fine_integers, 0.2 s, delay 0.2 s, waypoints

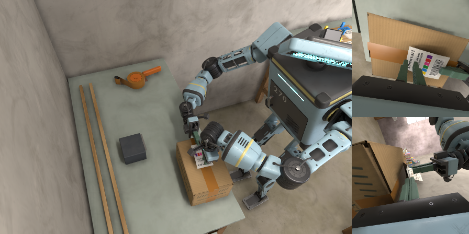R 531 -31 159, 15 99 0, 0 0 100, 0. L 549 67 180, 0 1 -100, -15 -99 -1, 14. Base. Camera 922 509 1211, -27 -55 -79, -91 40 3
53056,-3074,15878,1652,21422,21404,0,54877,6689,17958,-31231,2426,5,1386,0,0,0

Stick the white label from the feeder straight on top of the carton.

53040,-3116,15366,1662,21426,21394,0,54816,6266,14413,-31238,2399,-58,1386,-11,21,6
